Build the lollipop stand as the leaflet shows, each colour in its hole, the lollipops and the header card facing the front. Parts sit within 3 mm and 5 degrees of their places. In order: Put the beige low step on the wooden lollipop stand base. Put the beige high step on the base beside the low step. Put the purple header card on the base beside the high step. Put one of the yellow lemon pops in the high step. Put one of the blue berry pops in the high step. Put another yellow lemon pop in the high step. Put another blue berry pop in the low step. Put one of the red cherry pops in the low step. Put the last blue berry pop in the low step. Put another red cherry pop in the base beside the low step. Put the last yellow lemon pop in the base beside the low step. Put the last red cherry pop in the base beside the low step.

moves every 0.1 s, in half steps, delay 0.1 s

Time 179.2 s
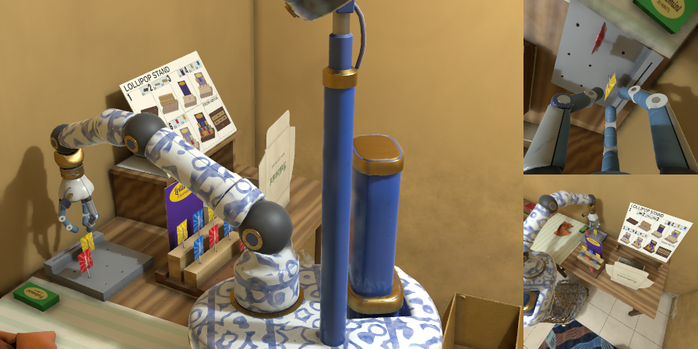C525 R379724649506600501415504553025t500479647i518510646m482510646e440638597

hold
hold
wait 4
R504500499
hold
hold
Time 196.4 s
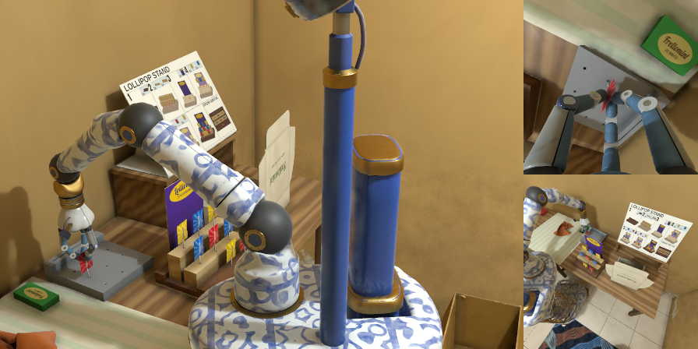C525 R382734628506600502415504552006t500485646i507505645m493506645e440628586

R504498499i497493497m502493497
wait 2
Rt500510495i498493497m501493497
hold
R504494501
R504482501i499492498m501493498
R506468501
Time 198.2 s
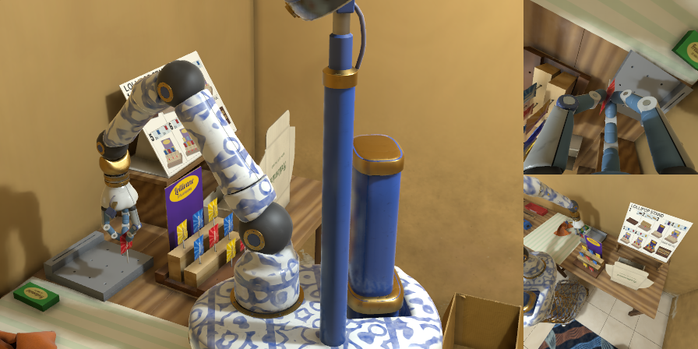C525 R417716622500600502415499553006t500485647i508505645m492505644e470600577

R610494471500498502500
R611498478500500502500
R611502484498500502500
R613508495498500502500
R613514509498500502500
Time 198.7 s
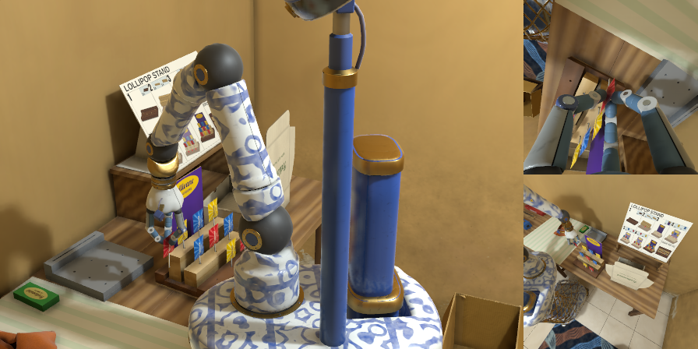C525 R445715615497600501415497552006t500485646i508505645m492505645e488592570

R602520519500500502500
R588526528
R569528530500500500500
R550528526
R531528519
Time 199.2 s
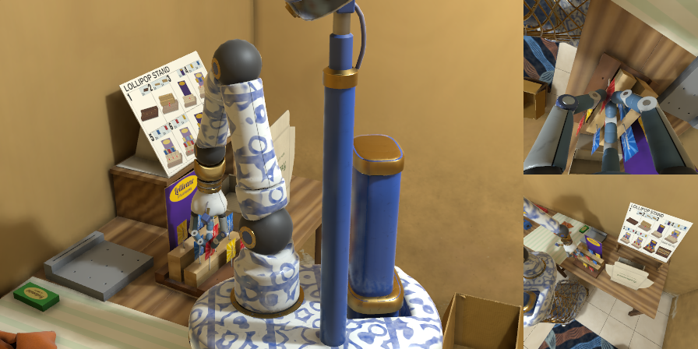C525 R467721620495600501415495552006t500485646i508505645m492505645e492593575

R516524511
R509518506500500500500
R505512503
R504508501
hold
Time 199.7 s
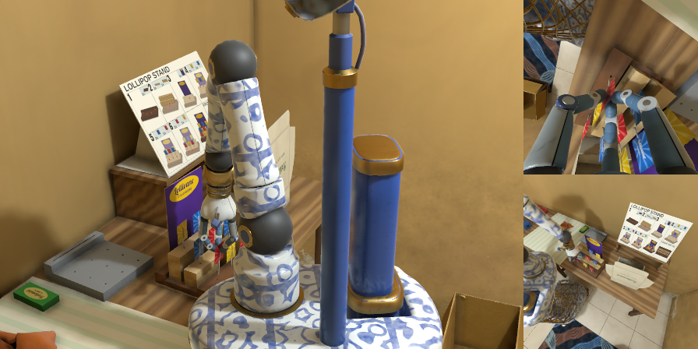C525 R470725622495600501415496552006t500485646i508505645m492505645e490594579

R504504501
hold
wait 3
R504504503
hold
hold
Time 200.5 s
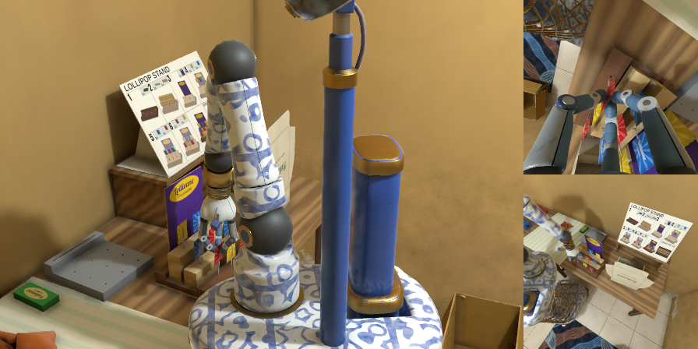C525 R470725622495600501415495552006t500485646i508505645m492505645e490594579

hold
R504506501
R502508500
R500510500500502500500
R498512500
R500514502500502500500
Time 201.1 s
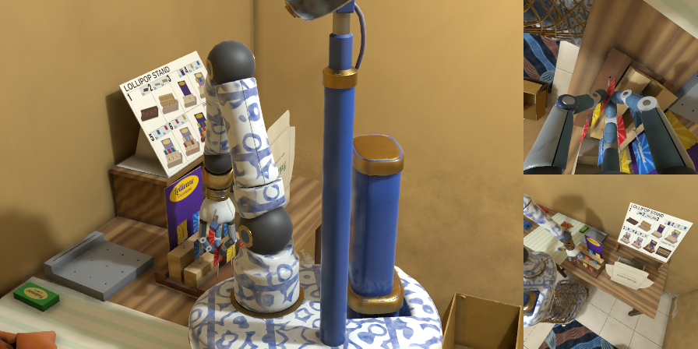C525 R469727622495600501415496553006t500485646i508505645m492505645e489595580

R501514504
R503512505
R504512503
R503514505500500502500
R501514504499500504500
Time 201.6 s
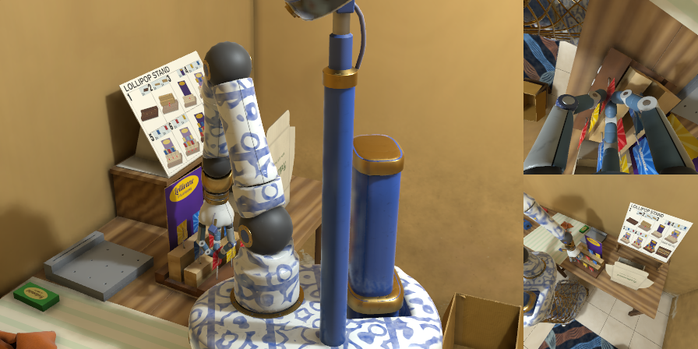C525 R469729622495600501415495553006t500485646i508505645m492505645e487596583

R501514504497500505500
R501514504497500505500
R503512505499500506500
R504512503499500506500
R504512503
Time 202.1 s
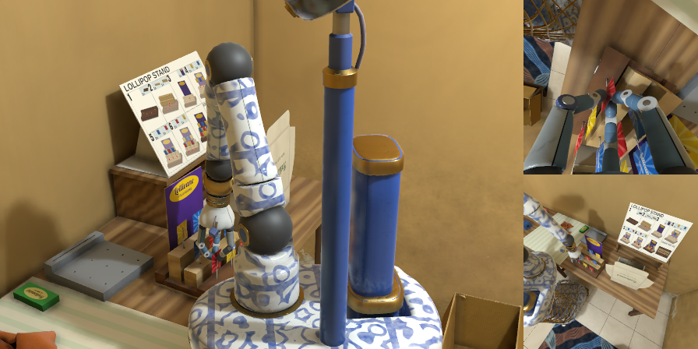C525 R468732623491600499416492553006t500485646i508505645m492505645e488597588

R502512502499500504500
R502512500
R504510501
R504502501
hold
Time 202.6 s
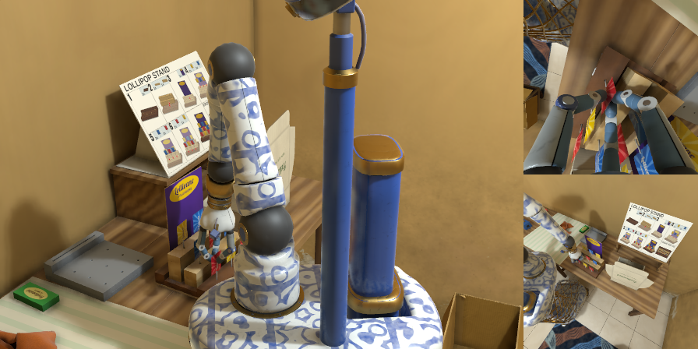C525 R468733624489599499416491553006t500485646i508505645m492505645e489598589

hold
hold
R504504501
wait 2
R504506501
R504508501
R504504499
hold
R504504501
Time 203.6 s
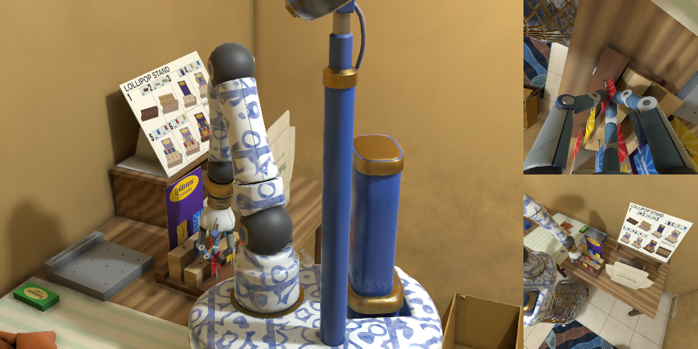C525 R468733623489599499416491553006t500485646i508505645m492505645e489598589

hold
hold
hold
R504504501500500498500
R502504498502500498500
R501504496505500497500
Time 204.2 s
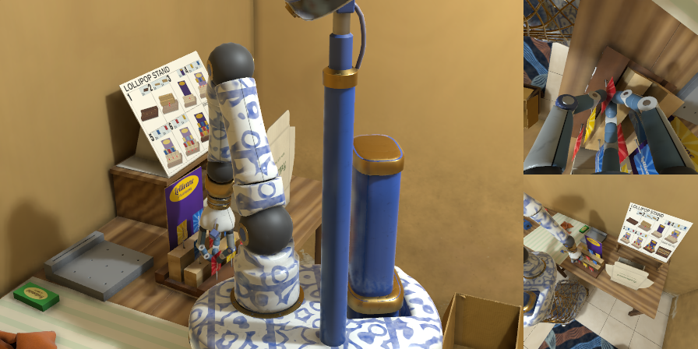C525 R467733623490600500416492553006t500485646i508505645m492505645e488598589

R501504496505500497500t500508496i498495498m501496498
Rt500503499i500498500m500498500
R504504501t500499500i501500500m499500500
Rt500499500i502500500m499500500
Rt500498500i502501500m498501500
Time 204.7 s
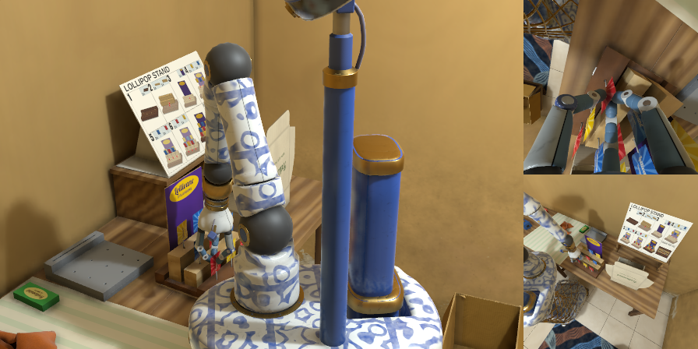C525 R467733623492600502416492553009t500483646i508506645m492506645e487597587

Rt500498500i503501500m497501500
Rt500495499i507503500m492504500
Rt500495500i508504501m492503501
Rt500497500
Rt500500501i504502501
Rm498501501
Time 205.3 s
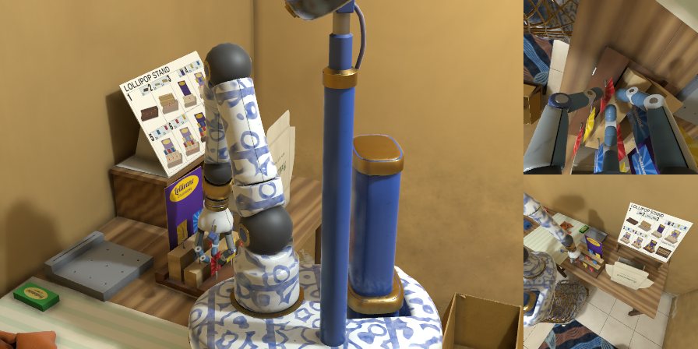C525 R467733623492600502416492553024t500478646i516510646m483510646e487597587

hold
Ri501500500
hold
hold
hold
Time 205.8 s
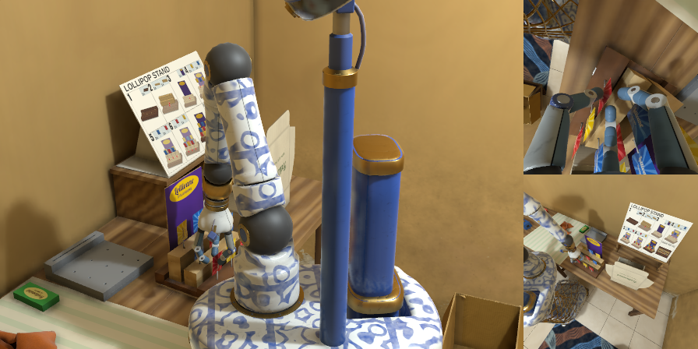C525 R467733623492600502416492553025t500479647i518510646m482510646e487597587

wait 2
Rt500505500i496498500m504498500
hold
Rt500505500i496498500m504498500
Rt500505500i496498500m504497500
Rt500505500i496498500m504497500
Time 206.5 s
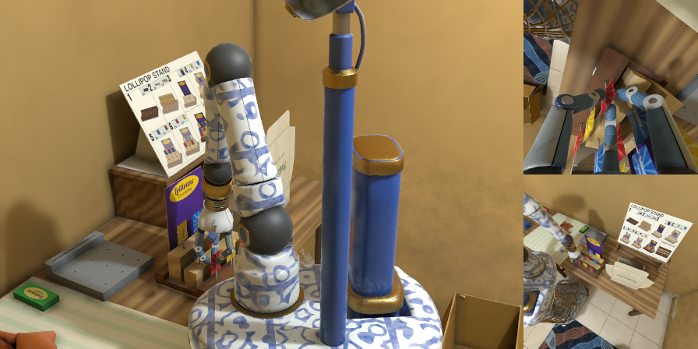C525 R467733623492600502416492553016t500484647i514508646m486508647e487597587

Rt500505500i496498500m504497500
Rt500502499i498499499m502499499
Rt500505497i495496496m506497496
Rt500508495i491493494m510494494
Rt500509495i490493494m510493494
Rm507493496
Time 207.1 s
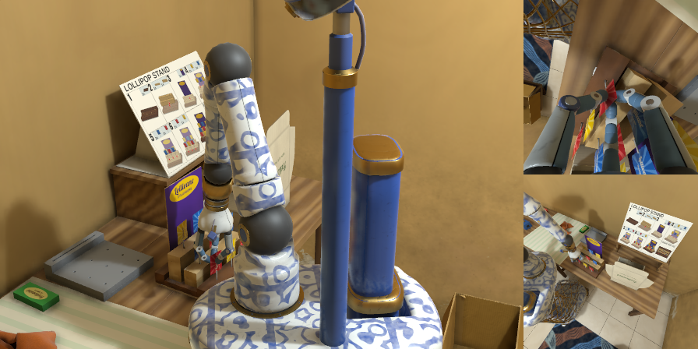C525 R467733623492600502416492553008t500487646i511507646m491507645e487597587

Ri493493496m504494497
Rm504494497
Rm503493497
hold
hold
R504504499502498500500i495492496
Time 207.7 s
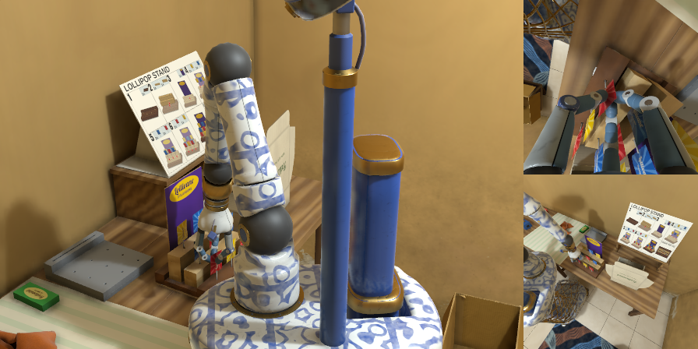C525 R467733623492600502416492553007t500486646i509507645m492506645e487597587

R504504499502494500500
R504504499500492500500
R504504499500490500500
R505502497500488500500
R505502497502488500500i496492496m502493497
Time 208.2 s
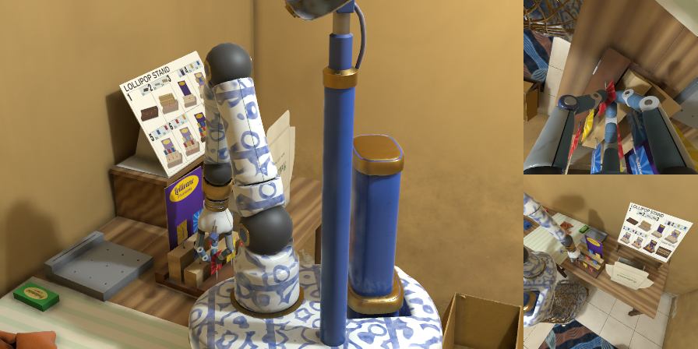C525 R467733622492600503412492547007t500486646i509506645m492506645e488597587

R507504497502490500500
R506506499500494500500
R504508501
R502510500500498502500t500510495m501493498
R504510501
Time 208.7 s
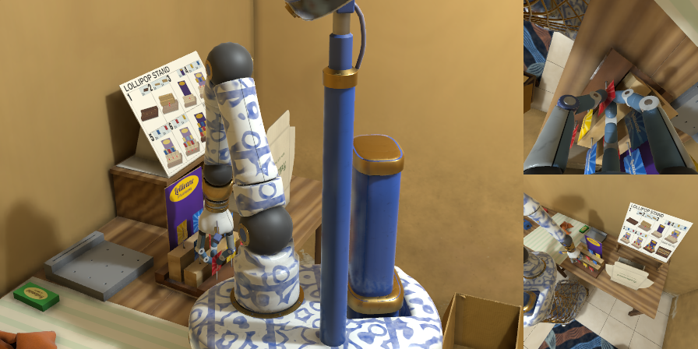C525 R467733622492600503409492542007t500486646i509506645m492505645e488597587

R504504499500500500500
R504502501
R504504501i497493497m500494498
hold
hold
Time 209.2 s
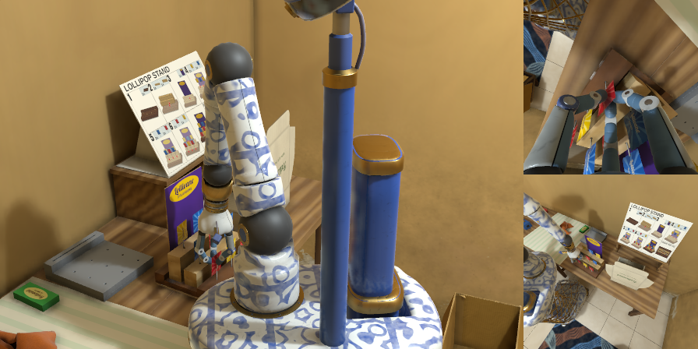C525 R467733622492600503409492541007t500486646i509506645m491505645e488597587

hold
hold
R504506501500498502500
R504508501
R504510501
R504504501
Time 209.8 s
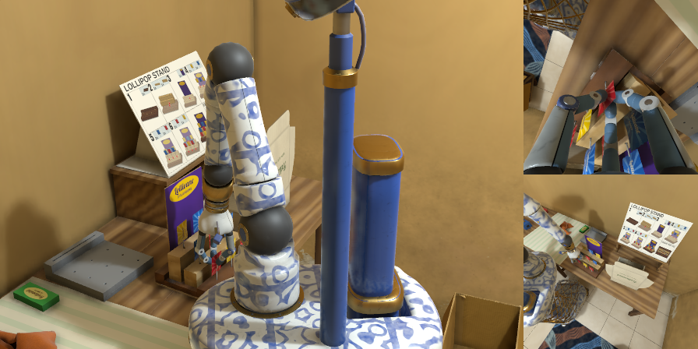C525 R467734622492600503409491540007t500486646i509506645m491505644e488597588

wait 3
Rt500511495m500494499
hold
hold
R502504498502500498500
R501504496504500499500
R501504496504500499500
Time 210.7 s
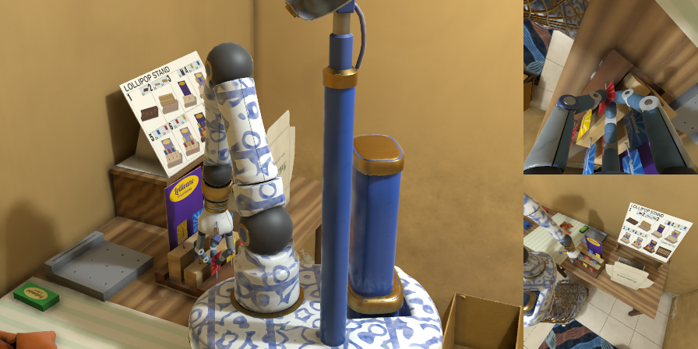C525 R467733621493600504409492540007t500486646i509506645m491505645e487597586

R502504500504500499500t500506497i499496498m500497499
R502504500502500498500t500501500i500499500m500499500
Rt500499500i501500500m499500500
Rt500499500i501501500m498501500
Rt500498500i502501500m497501500
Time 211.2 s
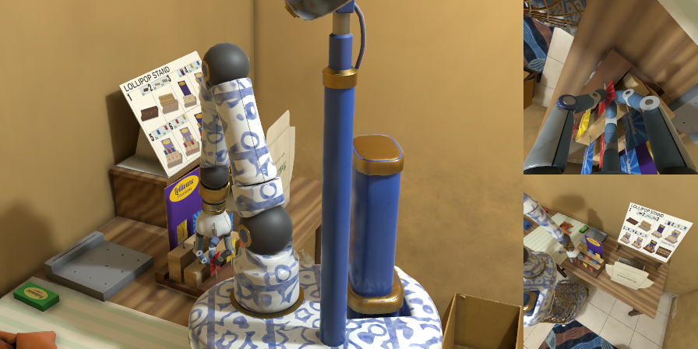C525 R466733621494600507409492540010t500484647i510507645m491506645e486597585

Rt500498500i503501500m497501500
Rt500495500i506503501m494503501
Ri506503501m494503501
Rm495503501
hold
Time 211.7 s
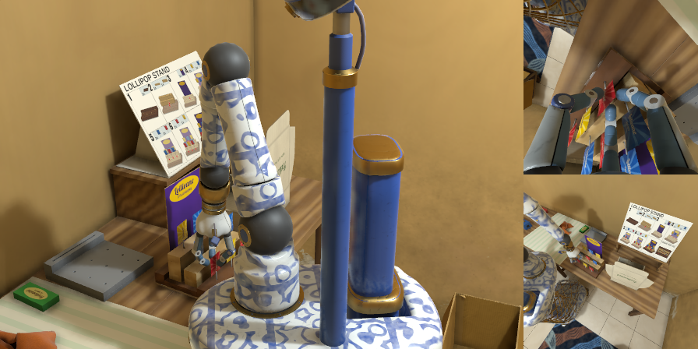C525 R466733621494600507409492540023t500479647i516510646m484509646e486597585

Rm498501501
hold
Ri501500500
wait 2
R506494501
R506480501
R504462499
